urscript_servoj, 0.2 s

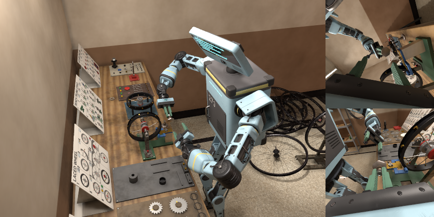R joints 74 75 -94 120 -33 39 -98, 318 -178 154, -1 92 -40, 100 5 8, 13. L joints 74 45 -108 118 35 22 69, 299 -18 162, -1 -100 0, 67 0 -75, 68. Torso joints 515. Base. Camera 679 1129 1166, -19 -79 -58, -97 25 -1
servoj([1.2963, 1.3076, -1.6421, 2.0964, -0.5737, 0.6771, -1.7120]) # right
rq_move(224) # right
servoj([1.2935, 0.7800, -1.8861, 2.0555, 0.6063, 0.3895, 1.2000]) # left
rq_move(98) # left
set_torso([0.515])
set_base([0.000, 0.000, 0.0000])

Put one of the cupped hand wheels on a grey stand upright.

servoj([1.0584, 1.2268, -1.5100, 2.0745, -0.2440, 0.6566, -2.1393]) # right
rq_move(255) # right
servoj([1.2945, 0.7808, -1.8852, 2.0571, 0.6064, 0.3882, 1.1993]) # left
